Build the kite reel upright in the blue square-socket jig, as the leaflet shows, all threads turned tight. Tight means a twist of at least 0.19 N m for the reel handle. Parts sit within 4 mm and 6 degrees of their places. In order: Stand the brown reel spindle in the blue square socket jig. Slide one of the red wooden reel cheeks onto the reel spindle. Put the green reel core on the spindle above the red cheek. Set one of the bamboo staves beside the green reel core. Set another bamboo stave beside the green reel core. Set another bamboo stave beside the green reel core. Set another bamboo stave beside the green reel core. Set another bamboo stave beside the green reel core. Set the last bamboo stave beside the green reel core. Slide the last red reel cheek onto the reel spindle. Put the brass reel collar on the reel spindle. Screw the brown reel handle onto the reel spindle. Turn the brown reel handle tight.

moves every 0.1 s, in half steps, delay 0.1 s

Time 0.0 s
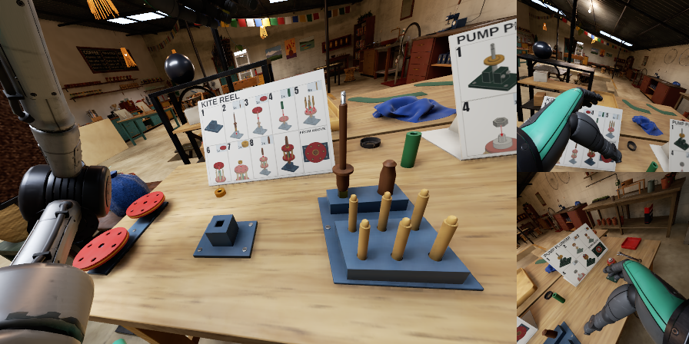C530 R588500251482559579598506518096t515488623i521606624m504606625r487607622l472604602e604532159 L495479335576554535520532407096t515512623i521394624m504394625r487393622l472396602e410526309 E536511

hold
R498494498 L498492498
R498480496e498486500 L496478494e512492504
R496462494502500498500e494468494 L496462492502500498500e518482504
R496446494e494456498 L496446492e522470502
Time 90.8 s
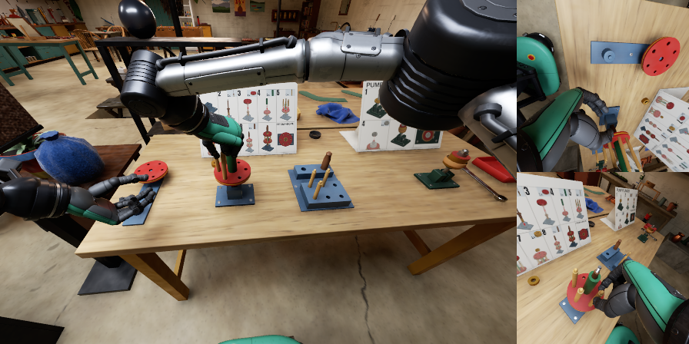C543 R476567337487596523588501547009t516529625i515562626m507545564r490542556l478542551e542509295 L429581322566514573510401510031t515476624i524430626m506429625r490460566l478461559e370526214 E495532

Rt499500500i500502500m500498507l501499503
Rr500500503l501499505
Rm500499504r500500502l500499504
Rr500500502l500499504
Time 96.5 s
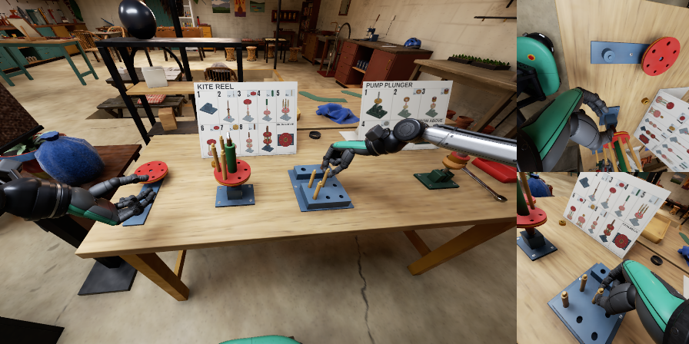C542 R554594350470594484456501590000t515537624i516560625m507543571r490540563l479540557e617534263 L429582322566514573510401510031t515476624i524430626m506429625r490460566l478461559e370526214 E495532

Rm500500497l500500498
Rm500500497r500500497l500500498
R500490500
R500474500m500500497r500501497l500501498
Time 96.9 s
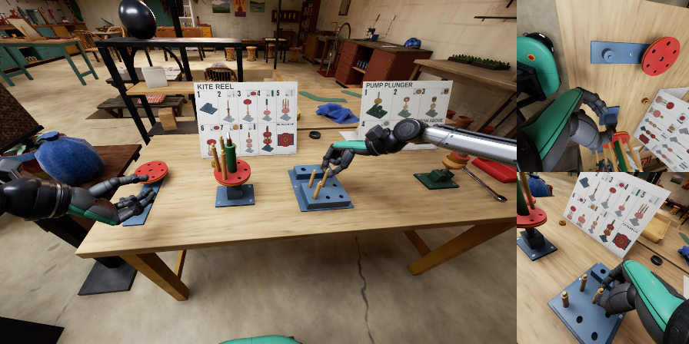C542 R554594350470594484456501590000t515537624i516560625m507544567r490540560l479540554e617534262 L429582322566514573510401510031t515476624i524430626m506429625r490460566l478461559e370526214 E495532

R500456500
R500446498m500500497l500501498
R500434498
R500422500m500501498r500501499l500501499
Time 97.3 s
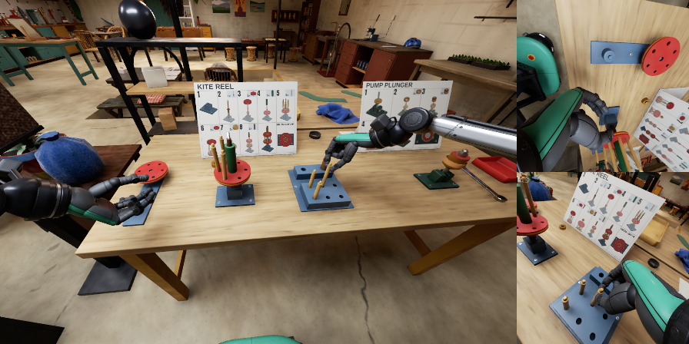C542 R554586350470594484456501590000t515537624i516560625m507544564r490541557l478541552e618532261 L429582322566514573510401510031t516476624i524430626m506429625r490460566l478461559e370526214 E495532

R496408500500498500500
R490396500e496472506
R470400501500496500500r499502499e489468519
R442418507500494500500e477466531
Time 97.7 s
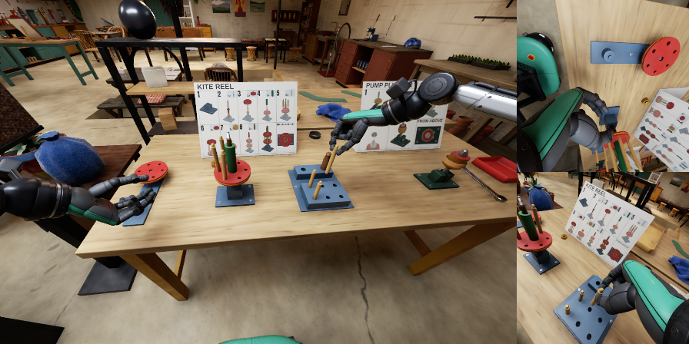C542 R553567350470594484456501590000t515537624i516560625m507545563r490542556l478542551e617527262 L429582322566514573510401510031t515476624i524430626m506429625r490460566l478461559e370526214 E495532

R412448510500490500500e470466543
R397476515500490500500
R389496517500490500500
R389504515500488500500
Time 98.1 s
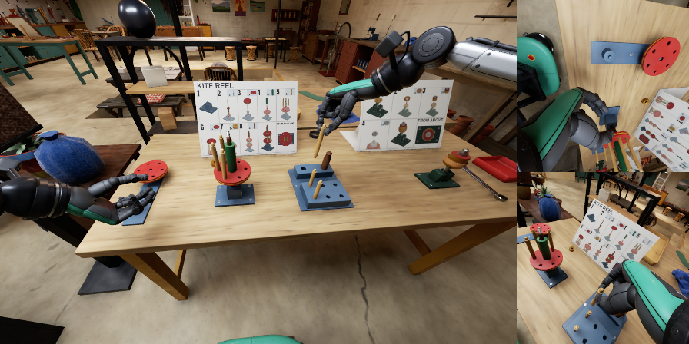C543 R535557351472594482450501587000t515537624i516560625m507545563r490543556l478542551e609521272 L429581322566514573510401510031t515476624i524430626m506429625r490460566l478461559e370525214 E495532

R387506515500488502500
R389506515502490502500e442486557
R389506515502490502500e436482555
R392504513502490500500e434484551
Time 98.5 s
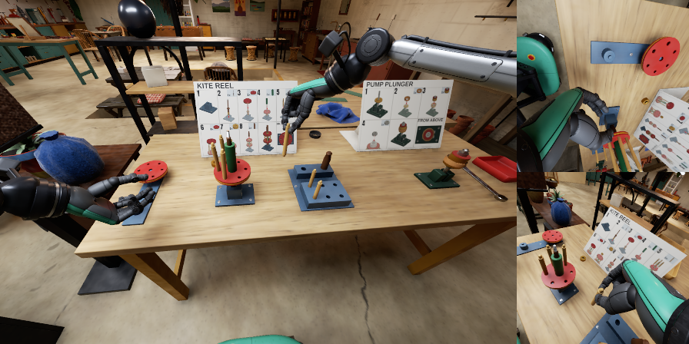C543 R515559353473594480444501583000t515537624i516560625m507545563r490543556l478542551e600519281 L429581322566514573510401510031t515476624i524430626m506429625r490460566l478461559e370525214 E495532

R402506510500492500500e438492545
R418510508500494500500e445496534
R434512505
R442512501502498502500
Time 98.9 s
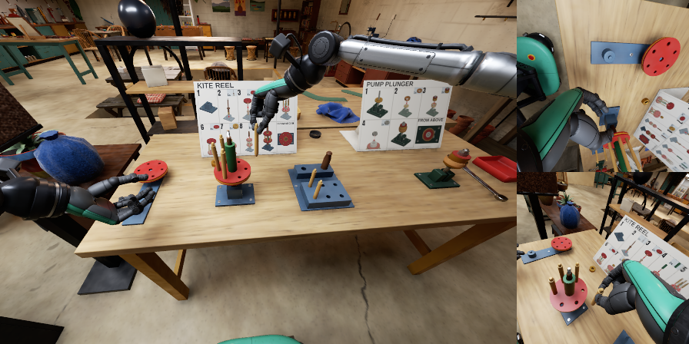C543 R496560354474594478439502579000t515537624i516560625m507545563r490543556l478542551e587517290 L429581322566514573510401510031t515476624i524430626m506429625r490460566l478461559e370525213 E495532

R452514498
R460512498
R474510499
R488504499
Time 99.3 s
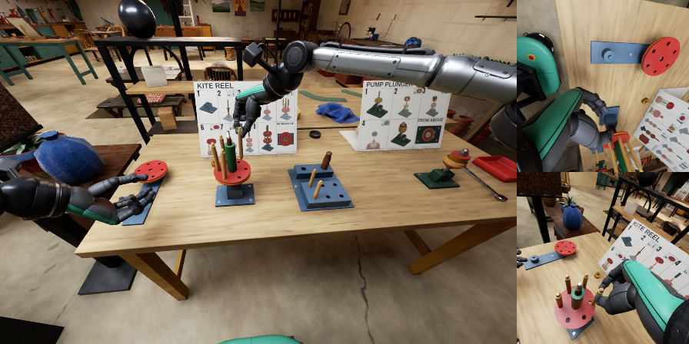C543 R484563354474594479438501579000t515537624i516560625m507545563r490543556l478542551e579518294 L429581322566514573510401510031t515476624i524430626m506429625r490460566l478461559e370525214 E495532

R498500500
hold
Rt502509497i501492498
R500500500
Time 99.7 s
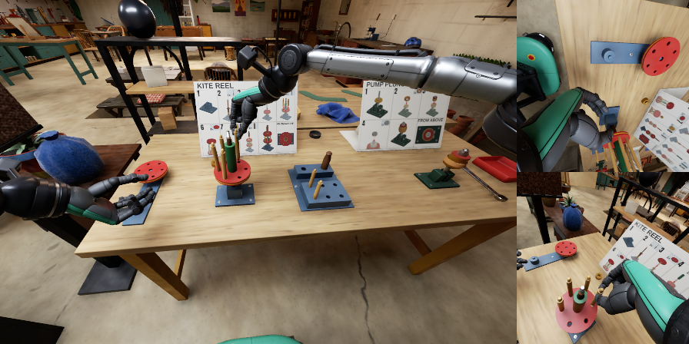C543 R484563354474594479438500579000t515537624i516560625m507545563r490543556l478542551e579518294 L429581322566514573510401510031t515476624i524430626m506429625r490460566l478461559e370525214 E495532

R500504500
R502508500
R502512500
R502510502500500498500
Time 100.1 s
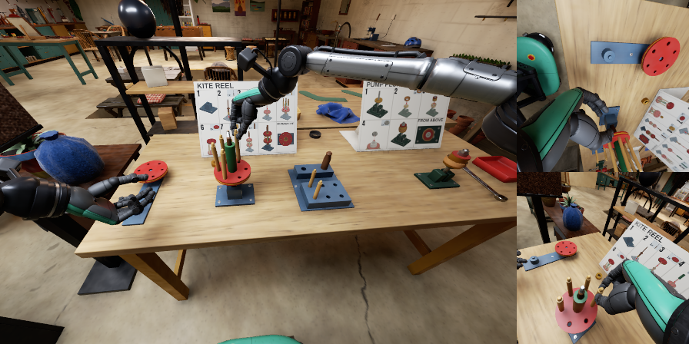C543 R484565354474594479438500579000t516538624i516560625m507545563r490543556l478542551e579518294 L429581322566514573510401510031t516476624i524430626m506429625r490460566l478461559e370525214 E495532

R500506500
R500502500
hold
hold
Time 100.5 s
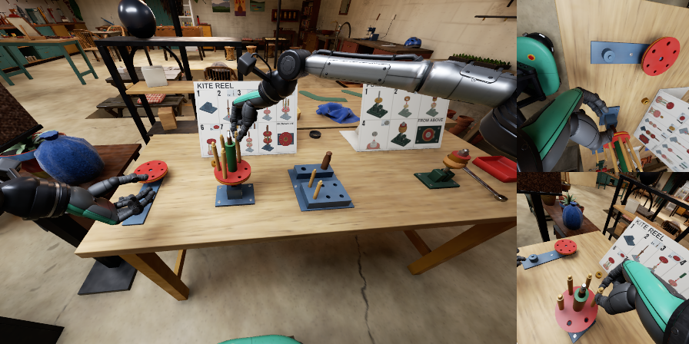C543 R484566354475594479438501579000t516538624i516560625m507545563r490543556l478542551e579518294 L429581322566514573510401510031t515476624i524430626m506429625r490460566l478461559e370525214 E495532

hold
R500498500
hold
R500496500
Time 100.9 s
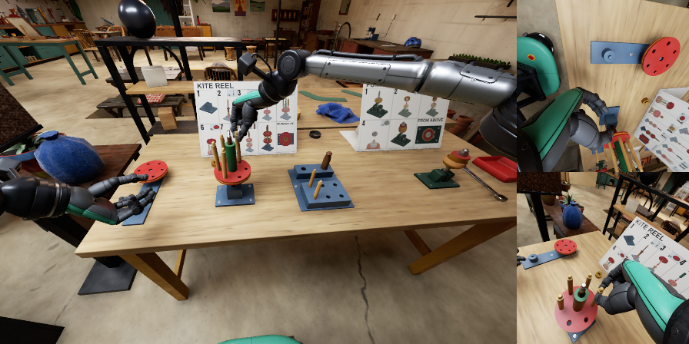C543 R484566354475594479438501579000t516538624i516560625m507545563r490543556l478542551e579518294 L429581322566514573510401510031t516476624i524430626m506429625r490460566l478461559e370525214 E495532

R500494500
R500490500
R500492498
hold
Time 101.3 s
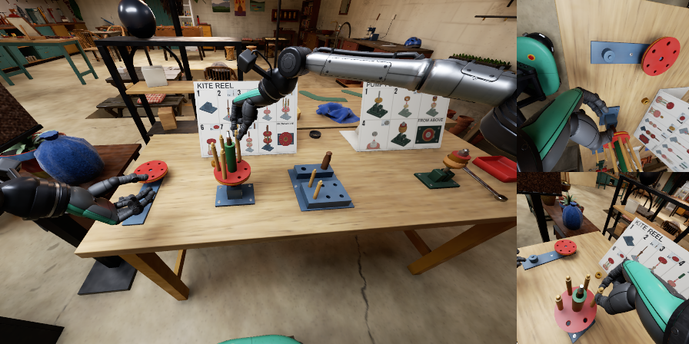C543 R484564354475594479438501579000t516538624i516560625m507545563r490543556l478542551e579518294 L429581322566514573510401510031t515476624i524430626m506429625r490460566l478461559e370525214 E495532

hold
hold
R502500500500500502500
R502500500502500504500
R502500498504500504500
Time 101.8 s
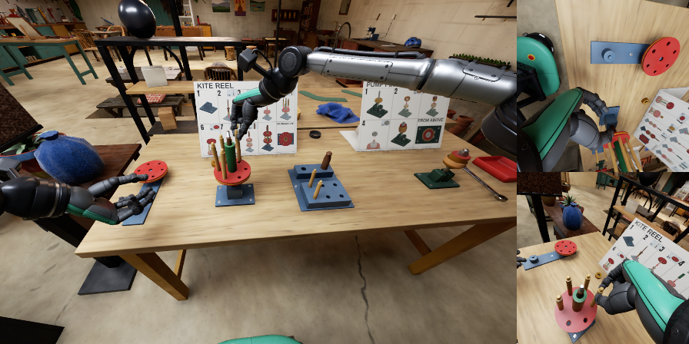C543 R484564354474594479438500579000t516538624i516560625m507545563r490543556l478542551e579518294 L429581322566514573510401510031t515476624i524430626m506429625r490460566l478461559e370525214 E495532

R502500498506500504500
R502500498506500504500e512498493
R502502498506500504500e510494494
R500504498504500504500t501508498i502490497
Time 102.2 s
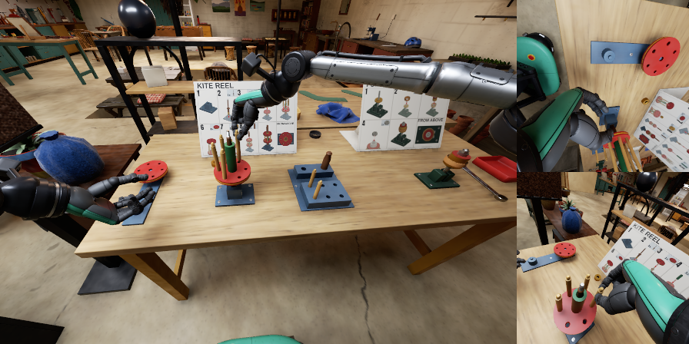C543 R484564354471594483438496579000t516538624i516560625m507545563r490543556l478542551e581518293 L429581322566514573510401510031t515476624i524430626m506429625r490460566l478461559e370525214 E495532

R500508498
hold
hold
hold
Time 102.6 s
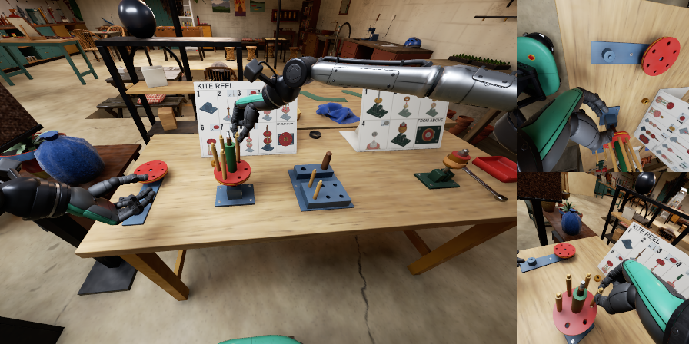C543 R484566354470594484438494578000t516537624i516560625m507545563r490543556l478542551e582519292 L429581322566514573510401510031t515476624i524430626m506429625r490460566l478461559e370525214 E495532

hold
R502502498
R502504498
R502508498
R500506500
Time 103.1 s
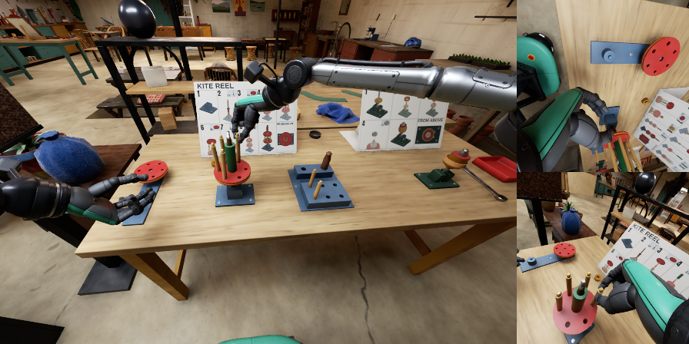C543 R484567354470594484438494578000t516537624i516560625m507545563r490543556l478542551e583519292 L429581322566514573510401510031t515476624i524430626m506429625r490460566l478461559e370525214 E495532

R500504500t501507498i501493498
Rt500502499i500498499
Rt500499500i500501500
Rt500499500i500501500
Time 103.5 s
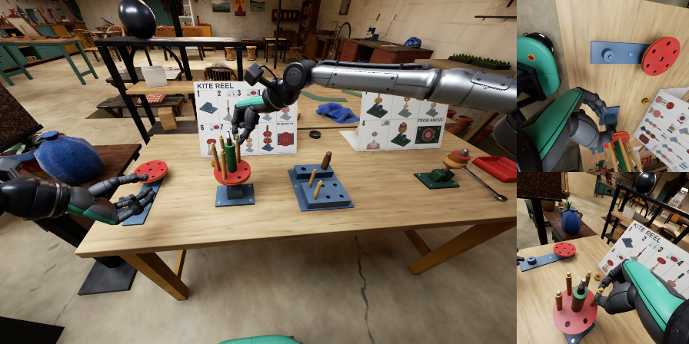C543 R484567354470594484438494578001t516536624i516561625m507545563r490543556l478542551e583519293 L429581322566514573510401510031t515476624i524430626m506429625r490460566l478461559e370525214 E495532

Rt500498500i500502500
Rt500498500i500502500
Rt500494500i500505500m500500502r500499501l500499501
Rt500494500i499503500m500499506r500499502l500500503
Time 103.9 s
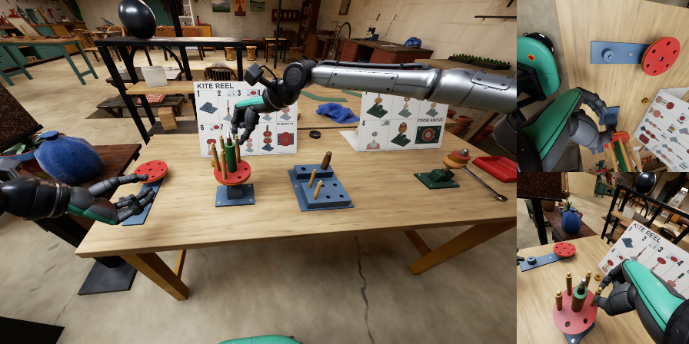C543 R484567354470594484438494578004t515534624i516563625m507545563r490543556l478542551e583519292 L429581322566514573510401510031t515476624i524430626m506429625r490460566l478461559e370525214 E495532

Ri499501500r500498506l500499504
Rm499500506r500499504l501497504
Rt500499500m499500502r500499506l501498505
Rm500500502r500499505
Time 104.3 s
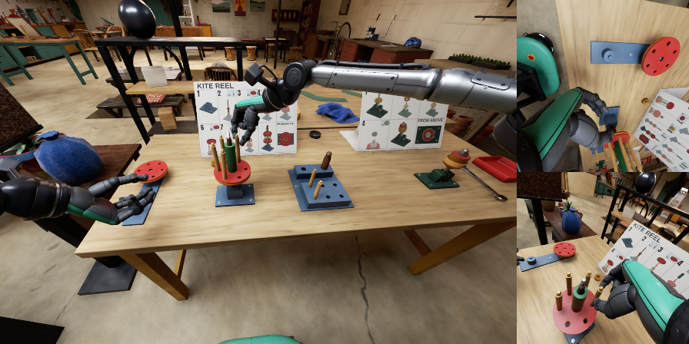C543 R484567354470594484438494578010t515529624i515565625m506544570r490541562l478539557e583519292 L429581322566514573510401510031t516476624i524430626m506429625r490460566l478461559e370525214 E495532

Rm500500502r500499503
Rr500500502l501500501
R500496500m500500502
R500484500m500500502
R502472502t500497500i500503500m500500502
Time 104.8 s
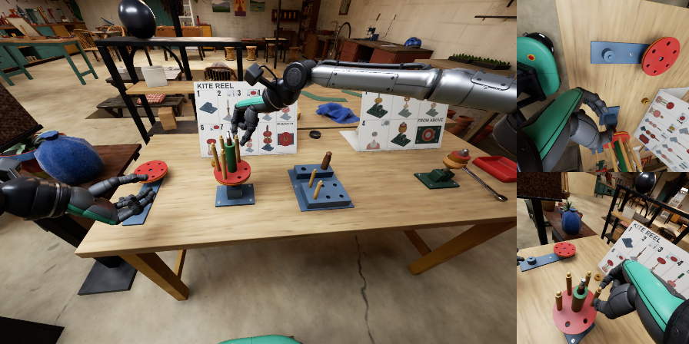C543 R484567354470594484438494578010t515529624i515565625m507543572r490540566l479539559e583519292 L429581322566514573510401510031t515476624i524430626m506429625r490460566l478461559e370525214 E495532

R512470499500504500500
R524478495500510500500
R543496484498518500500
R563514477498526500500
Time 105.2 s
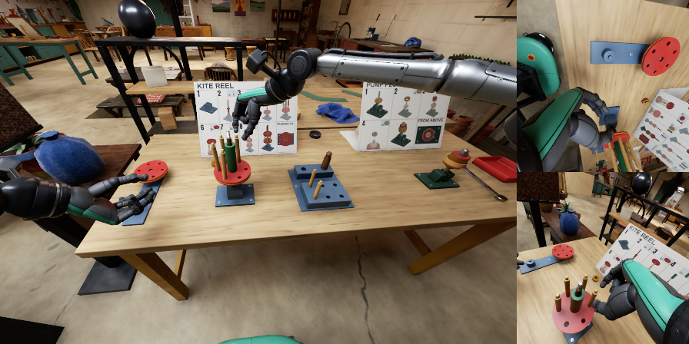C543 R487562354469594485441494580014t515526624i515568625m507543574r490540566l479539559e584517291 L429581322566514573510401510031t515476624i524430626m506429625r490460566l478461559e370525214 E495532

R581526470496534500500e562482449
R591528466496538498500
R595530464496540498500
R595532464496540498500
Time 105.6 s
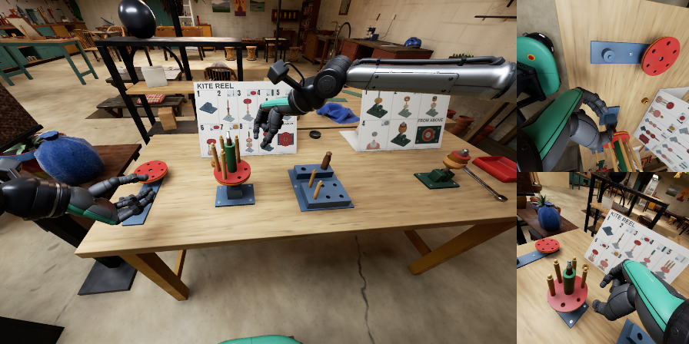C543 R504567349466594491463495593015t515526624i515568625m507543574r490540566l479539559e600514279 L429581322567514573510401510031t516476624i524430626m506429625r490460566l478461559e370526214 E495532

R595532464496540498500
R595532464496540498500e555522436
R595532466496540498500e549526436
R595530466496540498500
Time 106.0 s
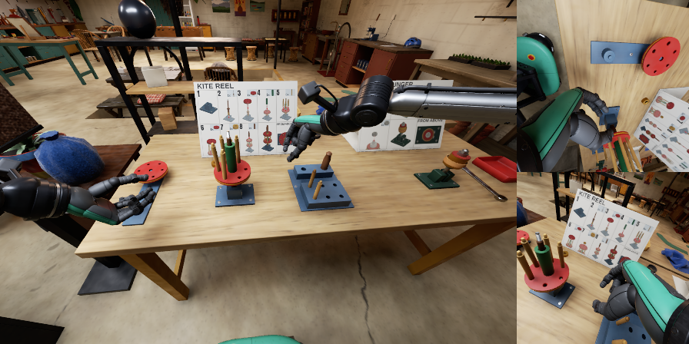C543 R523573342465594499490497599015t515526624i515568625m507543574r490540566l479539559e612519266 L429581322567514573510401510031t515476624i524430626m506429625r490460566l478461559e370525214 E495532

R591530466494538498500
R583532468496536498500
R561544477496526498500
R537554486498516496500
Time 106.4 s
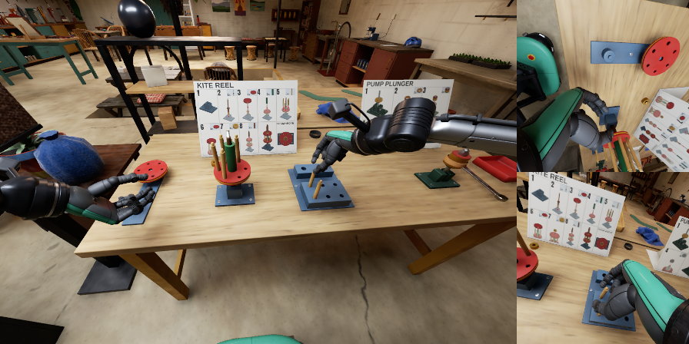C543 R540579337466594506516499599015t515526624i515568625m507543574r490540566l479539559e620527255 L429581322566514573510401510031t515476624i524430626m506429625r490460566l478461559e370525214 E495532

R518558495e504524496 Le500498500
R506552500e500520502
R502544500e498516506
R502532500
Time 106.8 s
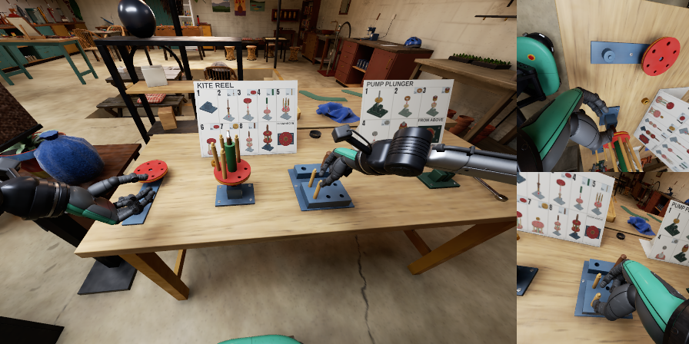C543 R544589336467594507520500598015t515526624i515568625m507543574r490540566l479539559e621531254 L429581322566514573510401510031t515476624i524430626m506429625r490460566l478461559e370525214 E495532

R500520500
hold
hold
hold
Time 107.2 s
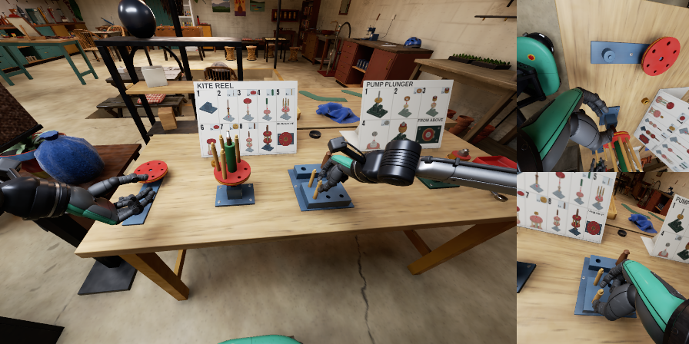C543 R544594336467594507520500598015t515526624i515568625m507543574r490540566l479539559e620532255 L429581322566514573510401510031t515476624i524430626m506429625r490460566l478461559e370525214 E495532

Rt500506500i500495500
hold
Rt500505500i500495500
Rt500504500i500495500
Rt500504500i500495500
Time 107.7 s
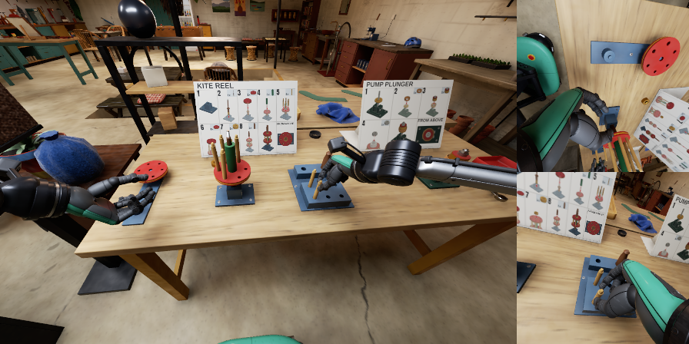C543 R544594336467594507520500598007t515531624i515563625m507543574r490540566l479539559e620532255 L429581322566514573510401510031t515476624i524430626m506429625r490460566l478461559e370525214 E495532

Rt500504500i501495500
Rt500504500i501495500
Rt500501499i500498499
Rt500506498i500494498m500500499r500500499
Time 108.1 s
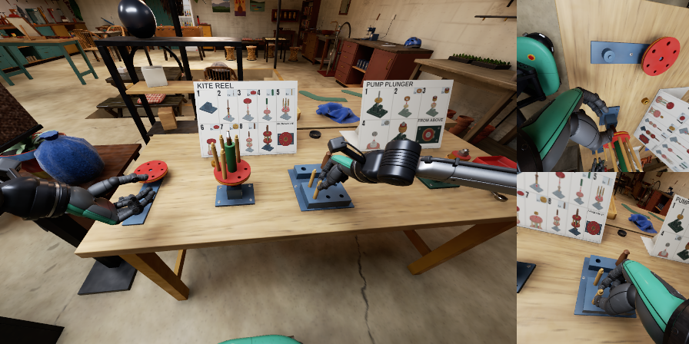C543 R544593336467594507520500598001t515534625i516559626m507543574r490540566l479539559e620532256 L429581322566514573510401510031t515476624i524430626m506429625r490460566l478461559e370525214 E495532

Rt501510496i502490496m500500497r500500497l500500497
Rl501500497
Rt501510497m500500497r500500497
Ri501491497m500500497r500500497l501501497
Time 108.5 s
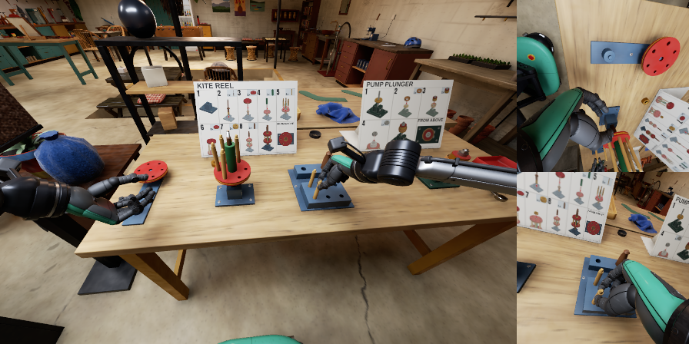C543 R544593336467594507520500598000t515535624i517557625m507544571r490540564l479539557e620532255 L429581322566514573510401510031t515476624i524430626m506429625r490460566l478461559e370525214 E495532

Rm500500497
Rm500500497r500500497l500500498
R502496500m500500497r500501497l500500498
R502484498
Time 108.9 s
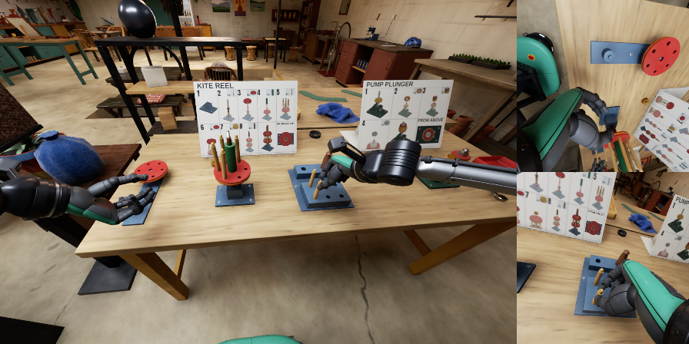C543 R544593336467594507520500598000t515535624i516558625m507544568r490540560l479540554e620532256 L429581322566514573510401510031t515476624i524430626m506429625r490460566l478461559e370525214 E495532

R500466498m500500497r500501498l500501498
R498450498
R500440500m500501498r500501498l500501499
R500430500
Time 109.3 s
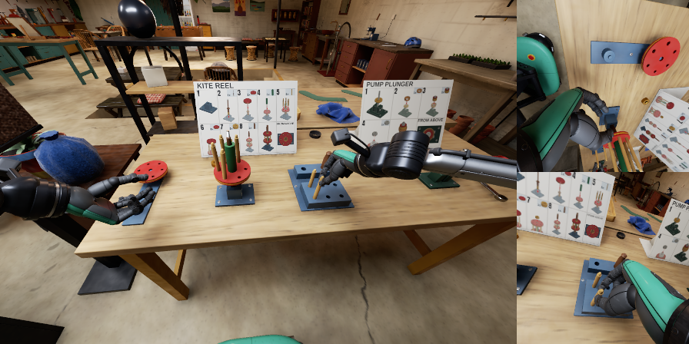C543 R544588336467594507520500598000t515535624i516558625m507544564r490541558l479540552e621531254 L429581322566514573510401510031t515476624i524430626m506429625r490460566l478461559e370525214 E495532

R498416500
R494402500m500500499r499501499l500501499
R484396501498500502500e492468510
R456408504e481452533
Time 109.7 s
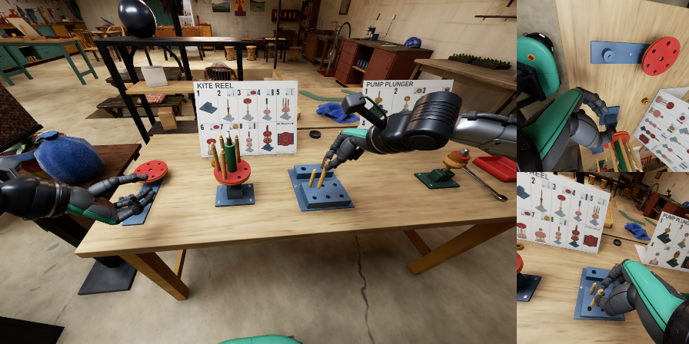C543 R543569336467594507521500598001t515536624i516558625m507545563r490542556l478542551e620527254 L429581322566514573510401510031t516476624i524430626m506429625r490460566l478461559e370525214 E495532

R428430507e466444556
R402462508e451440572
R392488511e441448579
R386502509e431450579
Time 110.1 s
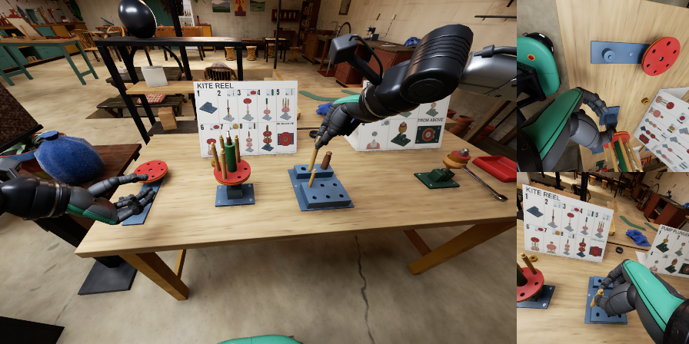C543 R528557337467594506521501598001t515536624i516558625m507545563r489542556l478542550e611515267 L429581322566514573510401510031t515476624i524430626m506429625r490460566l478461559e370525214 E495532

R388508509e425456575
R392506509502500500500
R398506508
R410508506
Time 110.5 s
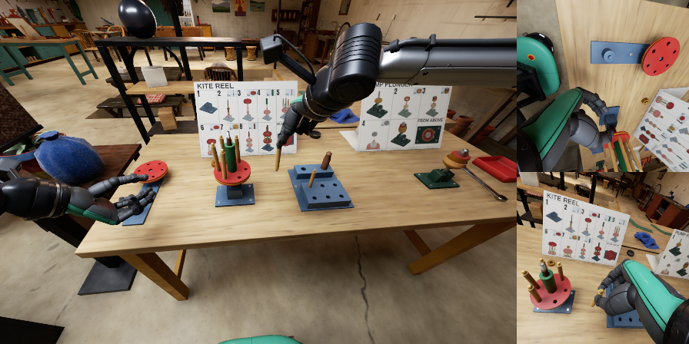C543 R506559338468594507521500598001t515536624i516558625m507545563r489542556l478542550e595508281 L429581322566514574510401510031t515476624i524430626m506429625r490460566l478461559e370525214 E495532

R426512503
R438512501e445488530
R446514498
R456512498
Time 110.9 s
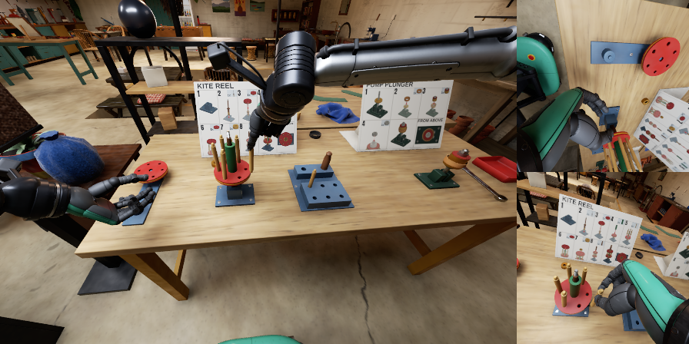C543 R491561338468594507521500598001t515536624i516558625m507545563r489542556l478542550e583506287 L429581322566514573510401510031t515476624i524430626m506429625r490460566l478461559e370525214 E495532

R466512497
R482506499
R494502498
hold
